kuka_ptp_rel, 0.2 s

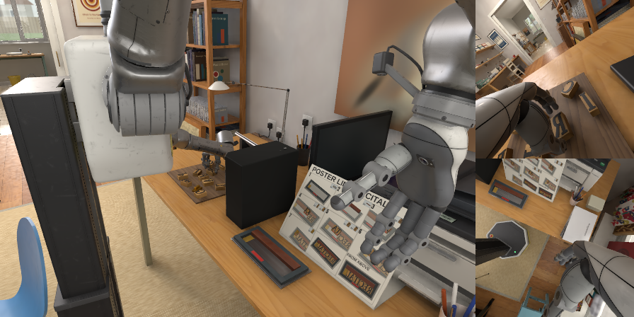R joints -4 145 -36 111 -40 63 163, 278 -502 527, -79 1 -61, 61 0 -79, 104, tips 9 -10 133, 25 112 135, 7 113 135, -11 113 131. L joints 13 39 -16 55 7 -83 118, 447 704 43, -3 6 -100, 44 -90 -6, 59, tips 12 -13 134, 26 -88 135, 7 -88 135, -11 -43 71. Torso joints 897. Base. Camera 30 -735 750, 34 85 -40, 93 -37 0

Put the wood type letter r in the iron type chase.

R: PTP_REL {A1 0.08, A2 0.01, A3 -0.09, A4 0.05, A5 -0.01, A6 -0.02, A7 -0.02}
L: PTP_REL {A1 0.36, A2 -0.30, A3 -0.40, A4 -1.38, A5 -0.10, A6 1.13, A7 -0.08}
